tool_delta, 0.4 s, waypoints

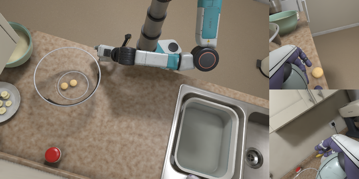R -289 553 637, 47 32 -82, -86 -4 -51, 93, tips 15 -10 122, 21 103 119, 4 105 123, -13 105 119, -28 101 98. L -44 899 509, 6 89 45, 99 0 -13, 26, tips 16 -17 107, 16 -79 105, 6 -36 87, -8 -31 78, -18 -32 70. Camera 950, 10 94 32, 99 -11 0

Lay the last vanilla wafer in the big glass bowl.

R500500500 L490459551501499499499t500500500i499500500m500500500r500500499l500500501
